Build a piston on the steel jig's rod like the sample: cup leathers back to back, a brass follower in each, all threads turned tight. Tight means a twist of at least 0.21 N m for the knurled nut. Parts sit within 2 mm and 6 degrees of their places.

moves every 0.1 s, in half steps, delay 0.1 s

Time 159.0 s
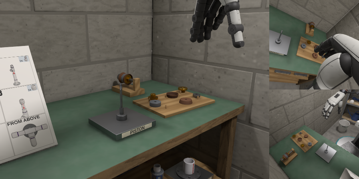C516 R552509405500600500465500594136t521485675i530648677m506649678r482650673l460647646e545410281

hold
B504497500
B514489500
R501500502 B526479500
B536470500
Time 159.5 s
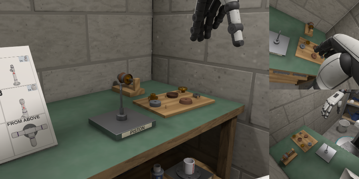C516 R554509410501600500465500594136t521484675i530648677m506649678r482650673l460647646e548410287

B541466499
B539468499
B533473500
B522482500
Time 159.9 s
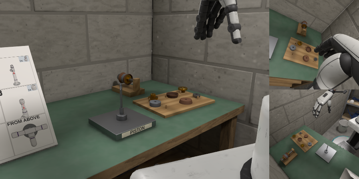C516 R562509432500600499465501594136t521484675i530648677m506649678r482650673l460647646e555410308

B509493500
hold
hold
hold
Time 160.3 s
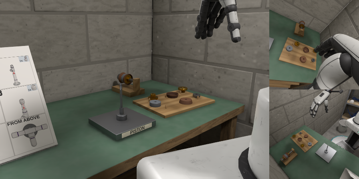C516 R563509434500600500465500594136t521484675i530648677m506649678r482650673l460647646e556410310

hold
hold
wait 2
Ri499500500m500491500r500498500
Ri496500500m500463493r500472500l501489505
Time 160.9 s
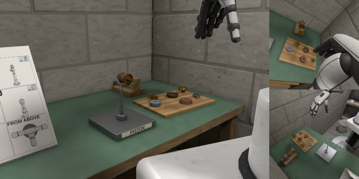C516 R563509434500600500465500594136t521484675i530648677m506649678r482650673l460647646e556410310

Ri493500499m501429466r501427480l505450508
Ri493500499m503427436r503413438l510415480
Rm503456444r503443427l509424439
Rm502486469r503481451l507463438
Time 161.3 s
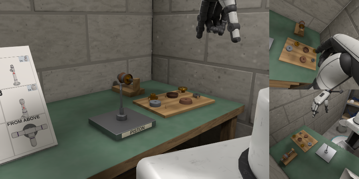C516 R563509434500600500465501594102t521484675i522648676m508568628r484562631l465572641e556410310

Rm501497490r501499484l501496460
Rm500499492r500500497l500501491
Rr500500497l501500497
R501500502t500501500i500493502r500501494l500500497
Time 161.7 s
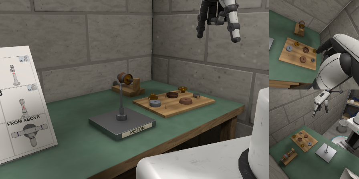C516 R563509434500600500465500594100t521484675i522648676m509562607r486556599l470555588e556410310

R501502529501512502500t500507501i500486502
R500506563501526502500t500512501i500482501l500501498
R497508568500534503500t500516501i500487500
R492508552502536503500t500513500i500489500
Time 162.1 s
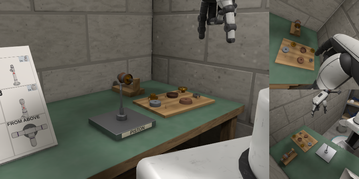C516 R563510443499600499477500597081t522494676i522631678m509562605r486557594l470555585e557410318

R491506546505536504500t500513500i500487500
R492506555504536502500t500513500i500487500
R493506563504536502500t500513500i500488500
R493506563504536502500t500511500i500488500
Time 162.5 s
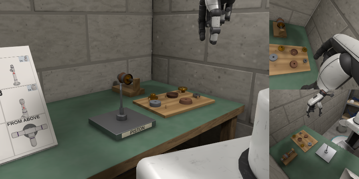C516 R561512454496600501504500600056t522511677i522616678m509562605r486557594l470555585e557411325

R495506562504536502500t500510500i500488500
R495508562504536502500t500510500i500495500
R496508564504536502500t500510500i500496500
R496506564503536500500t500499500i500499500
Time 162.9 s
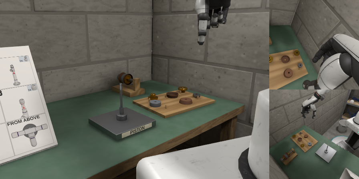C516 R559514468494600503531499595038t522524677i522605678m509562605r486557594l470555585e556414338

R495506562503538500500t500506499i500489499m500500498r500500498l500500498
R495508562504538502500t500503500i500497500m500500501r499500500l501500500
R495508562504536502500t500505500m500500501r500500501l500500501
R495510562504536502500t500504500i500498500r500500501l500500501
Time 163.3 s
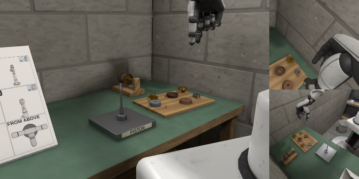C516 R558516482493600506555499583030t522530676i522599678m509561605r486557593l470556584e553420351

R495510562503538500500t501512498i501487497m500500496r500501496l500501497
R495512562503536500500t500501500i499501500m500501500r500500499l501500500
R495514562504536502500r500500501
R494516561502536503500l500499502
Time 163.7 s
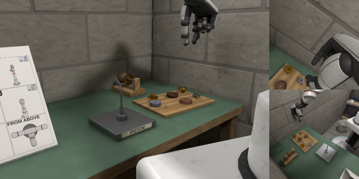C516 R557519496493599509576499565022t522536676i522596677m509562604r486557592l470556584e550431367

R494520561502536503500m500500501
R494526558502534503500
R495542545503522500500
R496556530
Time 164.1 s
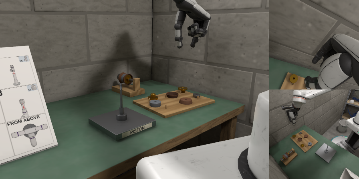C516 R556524509493599512590501543028t522532676i521601678m509562605r486557594l469555585e546447382

R499556513
R501546504
R502528499
hold
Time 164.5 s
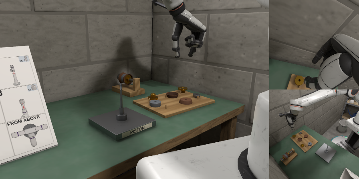C516 R555535513494599512591500542028t522532676i521601678m509562605r486557594l469555585e545452385

hold
hold
hold
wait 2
R499496496
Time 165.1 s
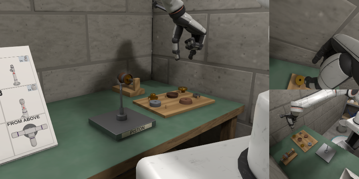C516 R555536512494599513590500543028t522532676i521601678m509562605r486557594l469555585e546452385

hold
hold
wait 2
R500504497
R500516497e500522503
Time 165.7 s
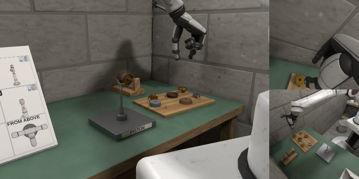C516 R555536512494599513590500543028t522532676i521601678m509562605r486557594l469555585e546451385

R500532497e500540503
R500544497e500550503
R502550499e500550503
R502552499e500550503
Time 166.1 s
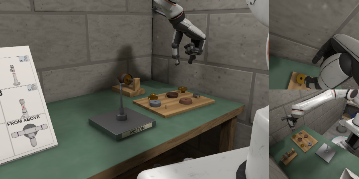C516 R555544512494599513590500543028t522532676i521601678m509562605r486557594l469555585e546460385

R500550497e500550503
R499542498e500546503
R499540498e500544503
R500538497e500544503
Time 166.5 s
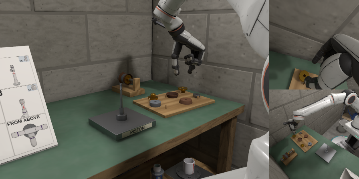C516 R555555512494599513590500543028t522532676i521601678m509562605r486557594l469555585e545470385

R500538497e501546502
R500536497e501546502
R502532499e500544500
R502520499e501532502
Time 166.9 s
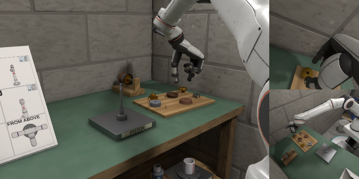C516 R555564512494599513590500543028t522532676i521601678m509562605r486557594l469555585e546480385

hold
hold
hold
hold
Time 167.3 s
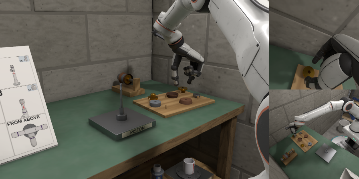C516 R556565512494599513590500543028t522532676i521601678m509562605r486557594l469555585e546481384

hold
R499512498
R499526498
R498532497
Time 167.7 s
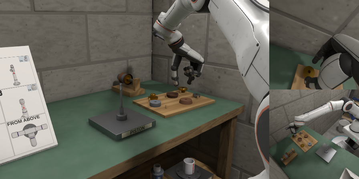C516 R555567512494599513590500543028t522532676i521601678m509562605r486557594l469555585e545482385

R499524498500500500500t500503500i500498500
R499514498t500505500i500496500
Ri500496500
R500500497t500504500i500495500
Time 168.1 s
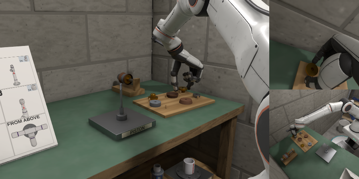C516 R555572512494599512590500543024t522535676i522599678m509562605r486557594l469555585e545483386

Rt500503500i500499500
Rt500502499i500497499r500500499
Rt500506498i501493498m500500497r500501496l501501497
R502494499t500510497i501488497m500499495r500500496l501501496
R502474499t500511498r500500496
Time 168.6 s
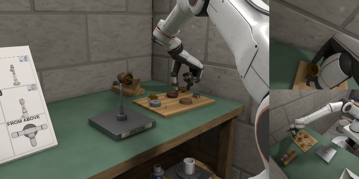C516 R555572512494599512590500543021t522537676i522597678m509562604r486557592l470556583e545483386

R499448498m500500495r500500496l501501496
R497422495t501510498m500500495r500500496
R493408490500498500500r500501496l501501497
R484414477500488500500m500500496r500501496l500501497
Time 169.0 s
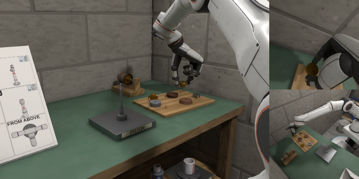C516 R555561512494599513590500543020t521538676i522596677m509562597r486557587l470557578e545478383

R475432464500474500500m500500496r500501496l500501497
R467450453500466500500
R466460448500464500500m500501496r499501497l500501497
R462468446498462501500
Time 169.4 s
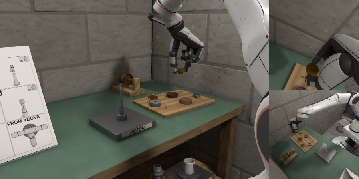C516 R549547504492599511580500559020t522538676i521596677m509561593r486558583l470558575e546463370

R462470446498462501500r499502498l500501498
R461472444500462500500m500502498r500502498
R459474446501462502500
R459476446500462503500
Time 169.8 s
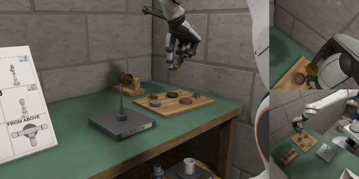C516 R540542492490599509560499580021t522538676i521596677m509564589r486560580l469559573e548453356

R461478444498462501500
R461480444498462501500
R459482446498462501500
R458482444500462503500
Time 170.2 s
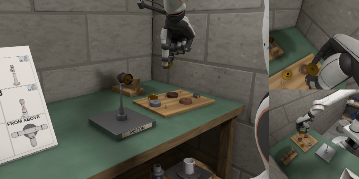C516 R531537480488599505535499594022t522538676i521596677m509564589r486560580l469559573e550446344

R458482444500462503500
R461484444498462501500
R459484446497462502500
R458484444498462504500
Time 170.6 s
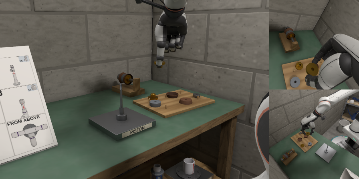C516 R522534468488599502507499600022t522538676i521596677m509564589r486560580l469559573e551443335

R458484444500462503500
R458484444498462501500
R457484442497462502500
R455486443497462502500
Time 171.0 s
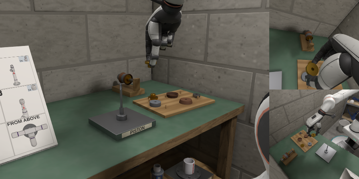C516 R513531456488599498479499598022t522538676i521596677m509564589r486560580l469559573e552441327

R455486443497462502500
R453486440497468502500
R451486434498478504500
R449488431498488504500
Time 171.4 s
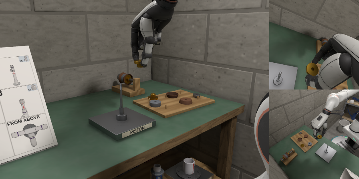C516 R503529443489599494456500590022t522538676i521596677m509564589r486560580l469559573e553440320

R452492436
R467508457
R483522475
R494518492
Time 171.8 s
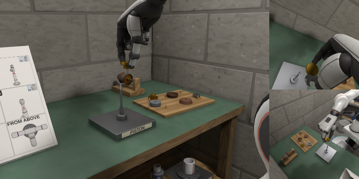C516 R495530432488599494453500588022t522538676i521596677m509564589r486560580l469559573e554439314

R500506497
R502498499500500500500
R502498499
hold
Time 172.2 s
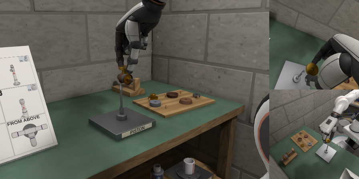C516 R494531431488599493453500588022t522538676i521596677m509564589r486560580l469559573e554439314

hold
hold
hold
R503498500
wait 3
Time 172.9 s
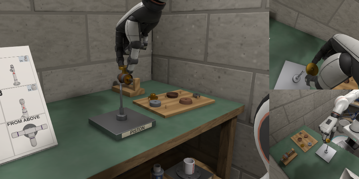C516 R494532431488599493453500588022t522538676i521596677m509564589r486560580l469559573e554440315

R499500498
R497504500
R496506498
R496506498
R498506497
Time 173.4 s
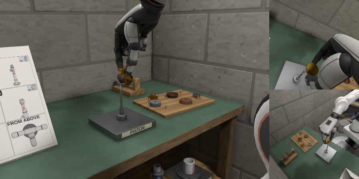C516 R493533431488599493453500588022t522538676i521596677m509564589r486560580l469559573e554440315

R498508497
R496508498
R497506500
R497506500
